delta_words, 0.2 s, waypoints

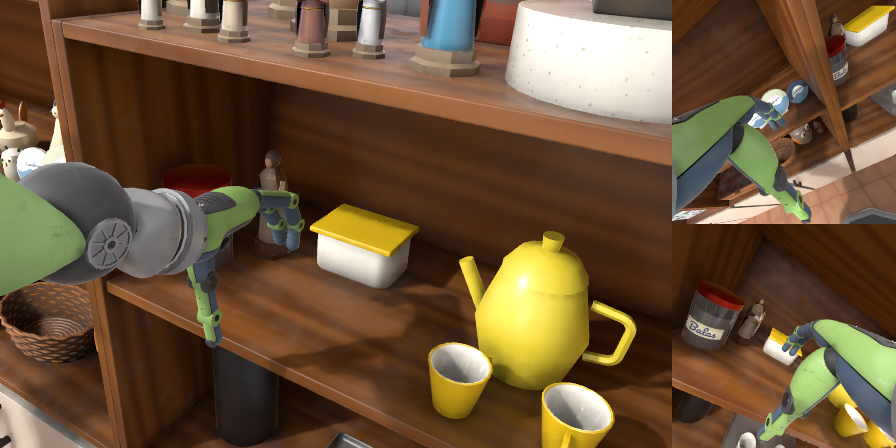R -70 331 500, 23 90 38, 47 -44 76, 116, tips 15 -25 142, 23 106 144, 6 106 144. L -439 285 588, 0 100 0, -52 0 -86, 118, tips 15 27 141, 23 -110 144, 6 -110 144. Camera 408, 3 46 89, 100 -6 0

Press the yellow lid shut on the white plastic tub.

R left 33 up 2 near 43 tipnear 1 tipleft 1 open 2t500500500i500502500m500502500 L right 0 tipaway 0
